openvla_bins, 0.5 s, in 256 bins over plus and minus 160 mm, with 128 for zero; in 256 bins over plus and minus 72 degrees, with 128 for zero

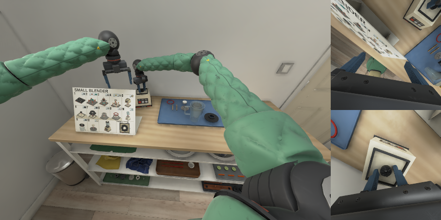R -205 -175 968, 0 79 62, -74 42 -54, 40. L -262 -153 639, -1 79 61, 91 -26 34, 110. Base. Camera 595, 0 -79 -62

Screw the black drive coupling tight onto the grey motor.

128 128 128 128 45 63 93 128 128 128 128 128 128 255 128 128 128
